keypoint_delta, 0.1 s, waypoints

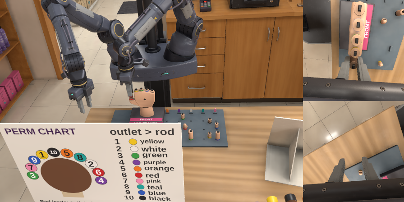R -361 794 1103, 0 100 0, 50 0 87, 38. L -168 781 1178, 1 100 0, -11 0 -99, 15. Camera 1737, -5 58 81, 100 9 0

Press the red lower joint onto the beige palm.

R499501501502499499501499500 L500518500501500515498500485
